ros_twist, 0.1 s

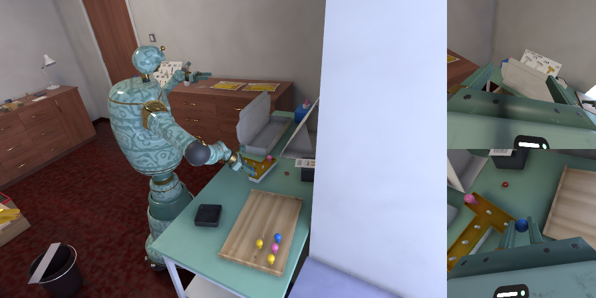R 444 -342 96, 69 -15 -71, -20 -98 1, 25. L 462 409 397, 90 -44 -7, -43 -90 7, 110. Base. Camera 81 -1339 882, 20 83 -52, 95 -30 -13

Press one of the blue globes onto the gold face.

right_twist: {linear: {x: 0.106, y: 0.214, z: -0.013}, angular: {x: 0.07, y: 0.00, z: 0.38}}
right_gripper: {position: 0.000}
left_twist: {linear: {x: 0.000, y: 0.000, z: 0.000}, angular: {x: 0.00, y: 0.00, z: 0.00}}
left_gripper: {position: 0.110}
cmd_vel: {linear: {x: 0.000, y: 0.000}, angular: {z: 0.00}}
